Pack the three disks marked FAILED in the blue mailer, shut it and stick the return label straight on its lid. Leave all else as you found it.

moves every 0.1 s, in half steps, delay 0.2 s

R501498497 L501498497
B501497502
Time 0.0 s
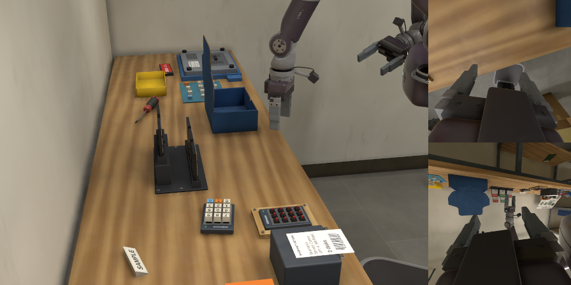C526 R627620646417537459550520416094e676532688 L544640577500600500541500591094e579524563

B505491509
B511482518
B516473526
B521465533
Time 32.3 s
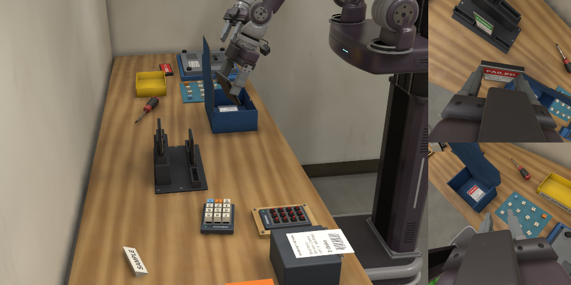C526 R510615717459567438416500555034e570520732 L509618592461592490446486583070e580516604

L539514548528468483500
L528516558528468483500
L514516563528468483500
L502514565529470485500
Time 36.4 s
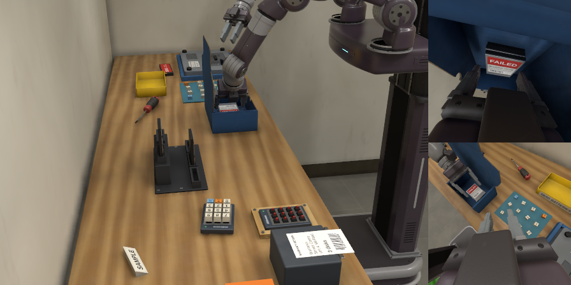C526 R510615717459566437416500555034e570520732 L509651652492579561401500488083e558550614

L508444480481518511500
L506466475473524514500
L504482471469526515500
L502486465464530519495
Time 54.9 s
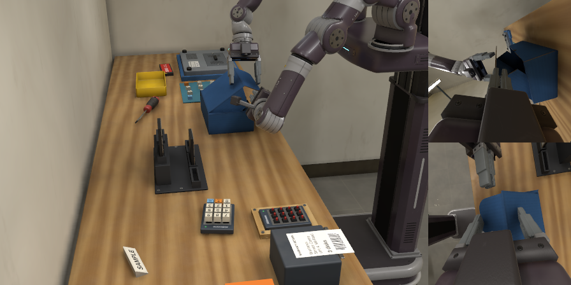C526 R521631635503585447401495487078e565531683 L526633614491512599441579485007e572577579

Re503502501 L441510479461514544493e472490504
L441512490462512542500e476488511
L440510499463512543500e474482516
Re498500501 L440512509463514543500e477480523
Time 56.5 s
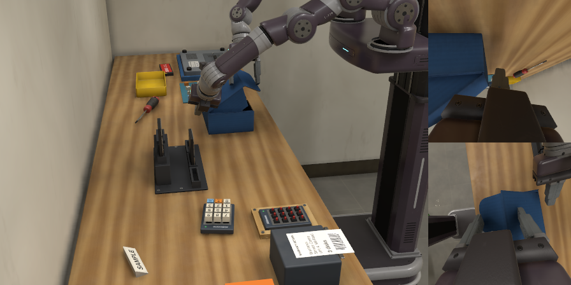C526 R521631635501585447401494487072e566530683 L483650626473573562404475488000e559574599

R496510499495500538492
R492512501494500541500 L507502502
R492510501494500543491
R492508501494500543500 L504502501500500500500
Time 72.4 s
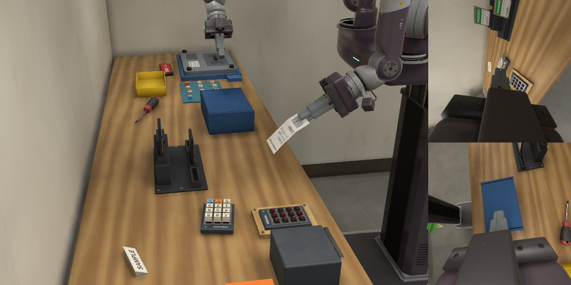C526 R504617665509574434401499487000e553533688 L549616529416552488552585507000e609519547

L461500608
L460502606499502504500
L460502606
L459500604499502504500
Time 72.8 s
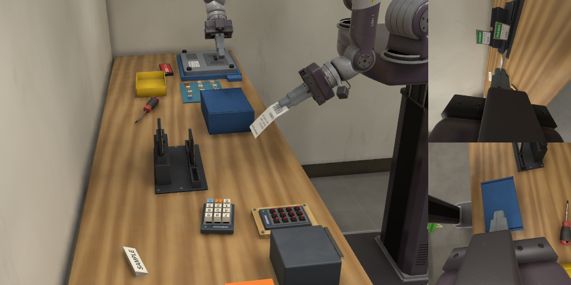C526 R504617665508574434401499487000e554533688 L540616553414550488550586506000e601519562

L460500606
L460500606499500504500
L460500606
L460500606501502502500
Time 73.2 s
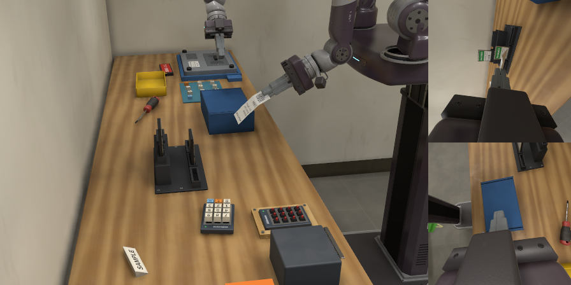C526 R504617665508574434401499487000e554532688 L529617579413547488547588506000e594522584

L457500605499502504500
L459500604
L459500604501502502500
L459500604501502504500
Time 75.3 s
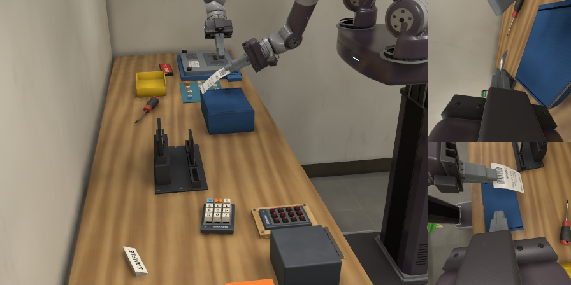C526 R504617665508574434401499487000e554532688 L506618636410542488542591505000e586535618

B498496500
B492486500
B485476500
B483474499
B488482499
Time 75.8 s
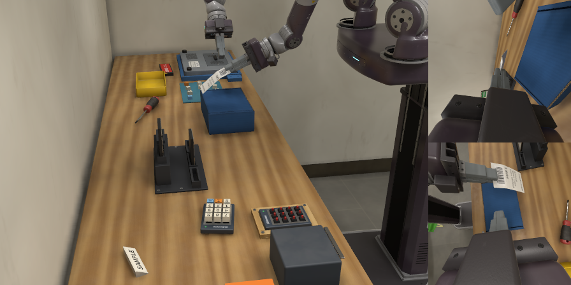C526 R505617668509575434401500487000e557532694 L507618638410543488542590506000e589535624

hold
hold
hold
hold
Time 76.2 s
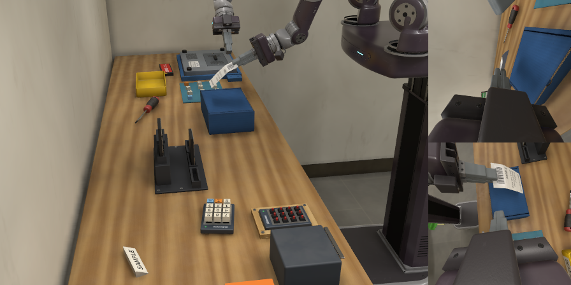C526 R510617678508574433401499487000e559532699 L512617648410542488542591505000e591535629

hold
hold
hold
hold
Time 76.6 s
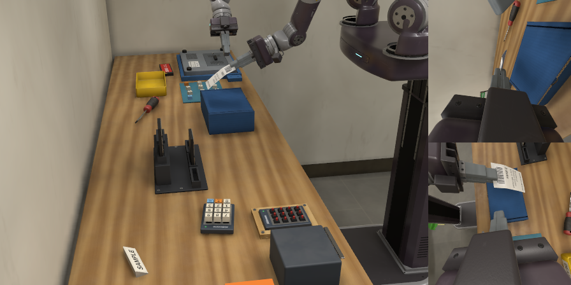C526 R509617675508574434401500487000e559532699 L511618646410543488542590505000e591535629

hold
hold
L503516501
L501538504
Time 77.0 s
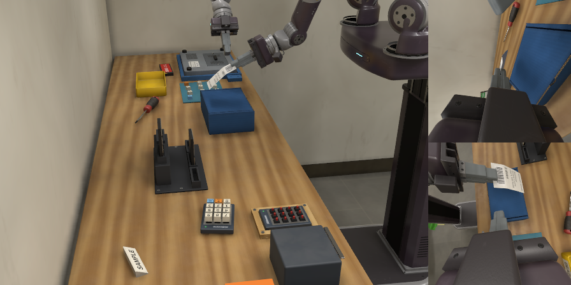C526 R509617676508574434401499487000e559532699 L511618646410543488542590505000e591535629

L501552502
L504558501
L511554500
L515546501
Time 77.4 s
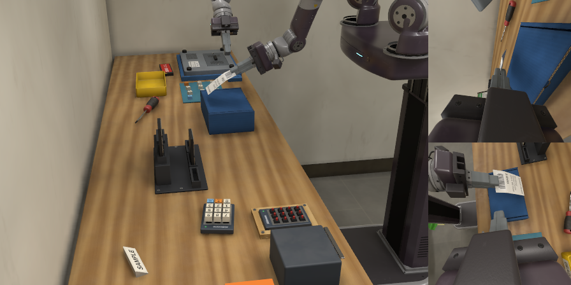C526 R509617676508574434401499487000e559532699 L511627647410542488542591505000e588544632

L517538500
L518532502
L518526502
L516524498
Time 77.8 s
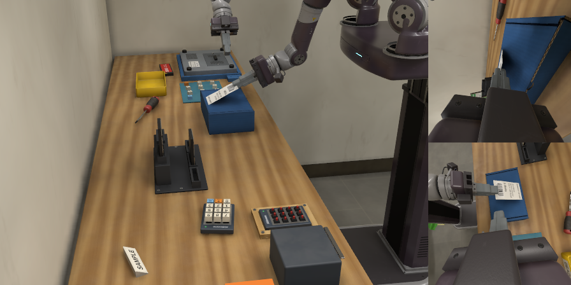C526 R509617676508574434401499487000e559532699 L514637648410542488542591505000e588552634

L513522500
L511518500500498500510
L508504499500500500509
L506490498500500500513
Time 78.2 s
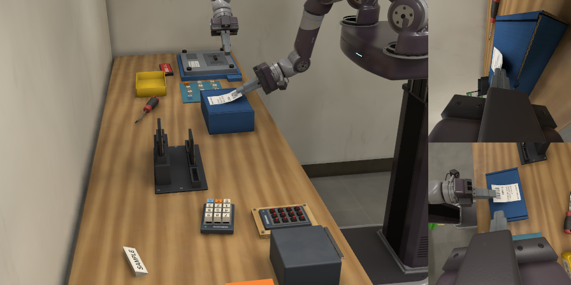C526 R509617676508574434401499487000e559532699 L516643648410542488542591505000e589556636

L504488499
L506494498
L515496501
R501500496 L529496502501502502500
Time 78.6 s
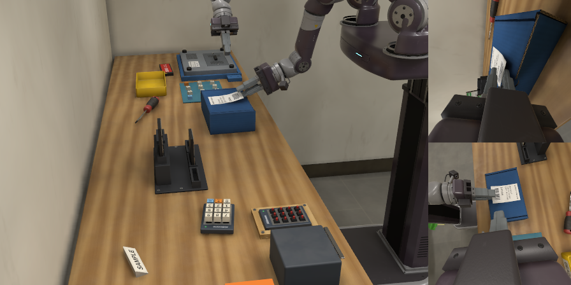C526 R509617676508574434401499487000e559532699 L517642648410542487542591505015e589555636

R496506484 L535496502502508499500
R489514470 L532498501501518497495
R481524454 L525502499499530498500
R474534439 L520504497499540498500
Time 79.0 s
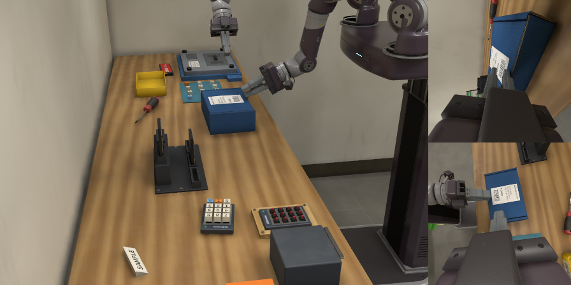C526 R508618674509574434401499487000e558534697 L523642649410543492543590504011e592552636

R469538433 L522504496501546496500
R468538431 L525504497501548496491
R468540431 L525504497501548496500
R469540433 L525508497501544496500
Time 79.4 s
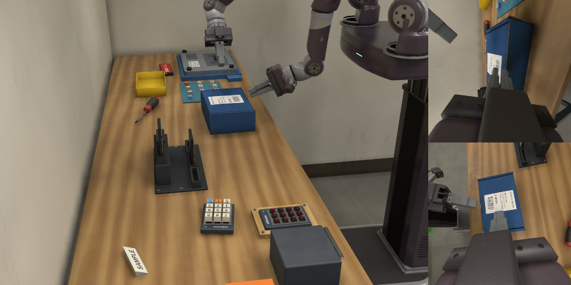C526 R501626661509574434401500486000e552543690 L528643649413545519544589490000e590550626

R475540437 L521524499499532498500
R483538447500500500500 L510540498500520500500
R490536461 L499544498502510499500
R496536472 L489534498
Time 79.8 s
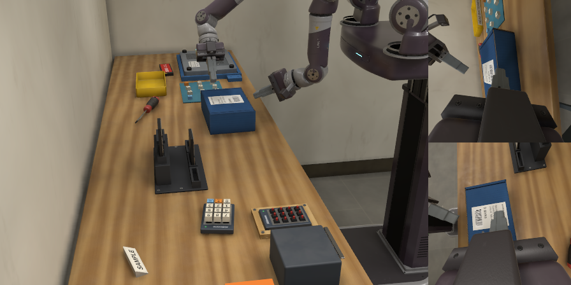C526 R495635647509575434401500486000e548556682 L532647648422547542541588477000e585553619

R503532478 L482520496500502500500
R504524482 L478506493
R503512490 L485498495
hold
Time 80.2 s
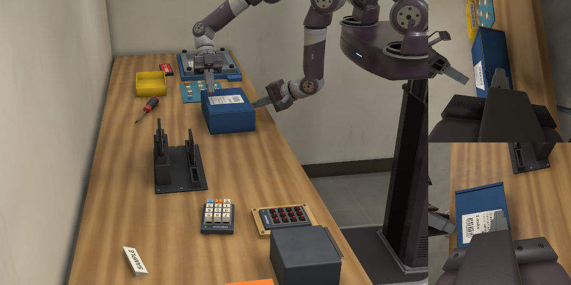C526 R494642641510575434401500486000e547561680 L529654648424547545541588476000e583559617

R502498499
hold
hold
hold
L503498501
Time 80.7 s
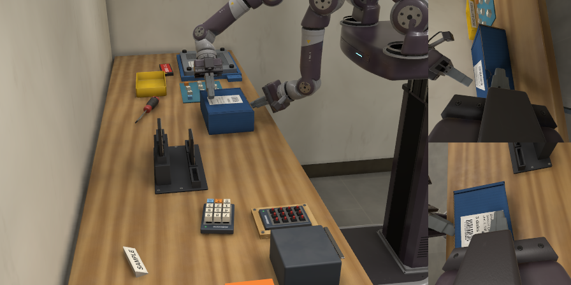C526 R494644640509575434401500486000e547563679 L527654647424547545541588476000e582559616

L503498503
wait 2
L502498499
hold
R502502499
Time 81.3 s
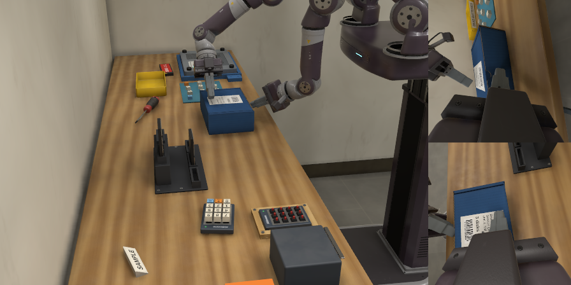C526 R494644640509575434401500486000e547563679 L527654648424547545541588476000e582559617

R504510499
R504514499
R504510499
R502506499
R502504499
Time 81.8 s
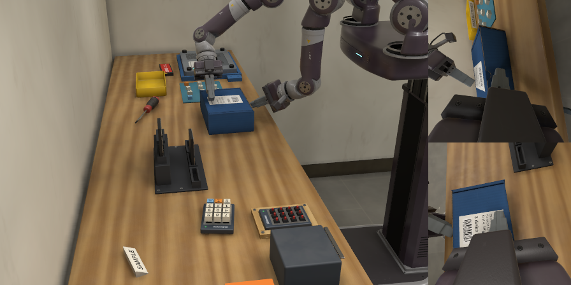C526 R494647640509575434401500486000e547565679 L527654648424547545541588476000e582559617

R511506500
R524506502
R543506506
R558506507
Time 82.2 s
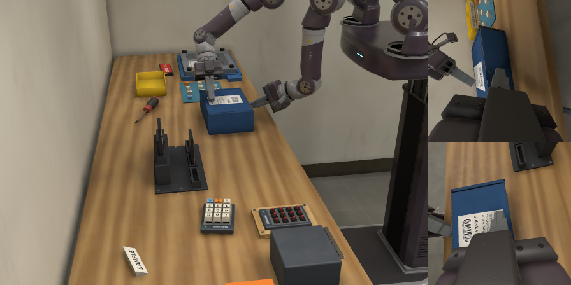C526 R495647640509574434401499486000e547565679 L528654648424547545541588476000e582559617

R567506508501500497500
R569506507
R569506507
R567504508
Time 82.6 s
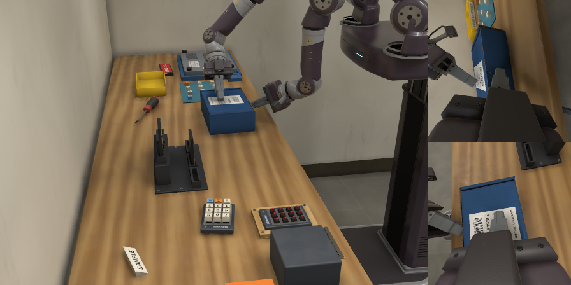C526 R504647642508574434401499487000e550555680 L528654648424547545541588476000e582559617

R558504507
R546504504
R533504503
hold
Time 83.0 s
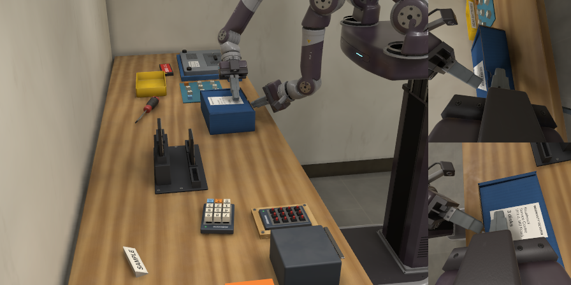C526 R517647643508574434401499487000e554547681 L528654648424547545541588476000e582559617

hold
hold
R505486502 L504484492
R503468509499500498510 L509468484500500500510
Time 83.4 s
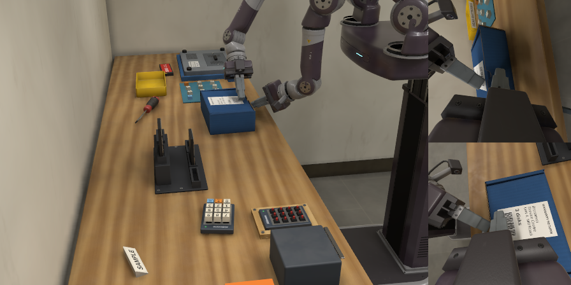C526 R520648644508574434401499487000e555546681 L528654648424547545541588476000e582559617

R497446522500504500500e504484505 L518452472500500500507e515454477
R495436538498510501525 L519442463500500500513
R493436556496518499500 L514440450497500497500
R489444568493522498525 L507442438495500493538
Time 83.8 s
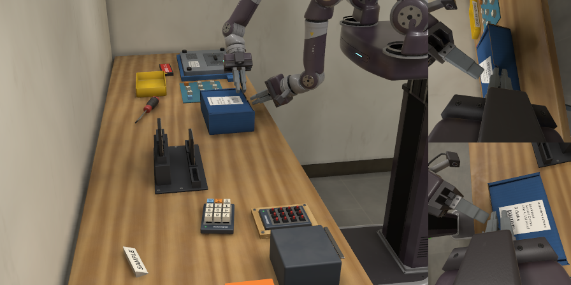C526 R519638649506574433400500491036e559539685 L530644642424547545541588476005e584549612

R482446575494526500500 L500444430495500491500
R481448577494526500523 L497444427494500489522
R486452571493524498500 L498444424494498489500
R488454566493524498509 L500446423494498489519
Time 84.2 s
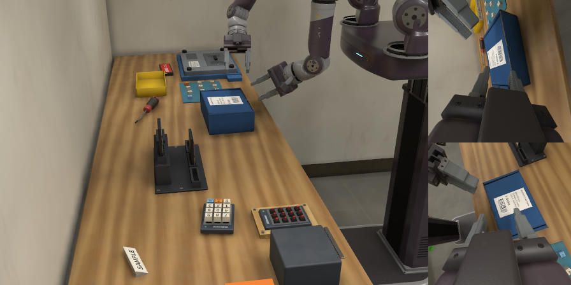C526 R516626665493570429400500510085e564531696 L531632628428554543546584472066e586533600

R491464550496518499500 L499450428495500491500
R493476534496512501500 L499452434495500491509
R497488516498506501500 L498464448497500492500
L500474464498500494500
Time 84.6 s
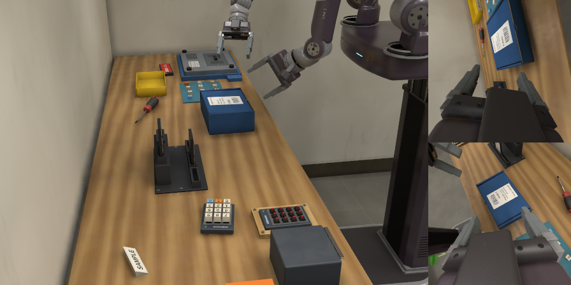C526 R514618676484567428403501523094e567527702 L531622614431560540552580470094e590523591

L499486481
hold
hold
R502498499
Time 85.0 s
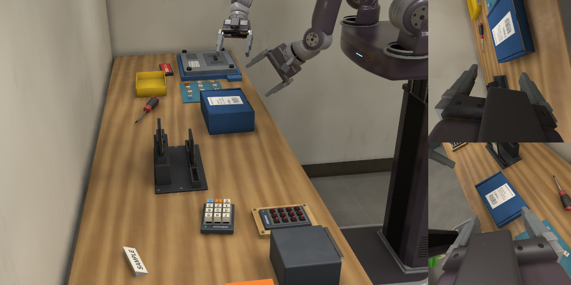C526 R513618678482567428403501525094e568527703 L530617607433563540554578468094e593517586

hold
hold
hold
hold
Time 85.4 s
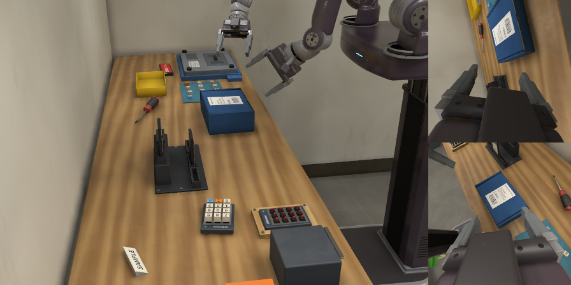C526 R513618678482567428403501525094e568527703 L530617608433563539554578468094e593517586

hold
hold
hold
hold
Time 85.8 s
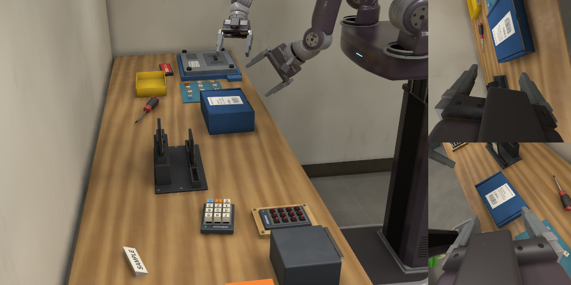C526 R513618678482567428403501525094e568527703 L530618608433563539554578468094e593517586

done
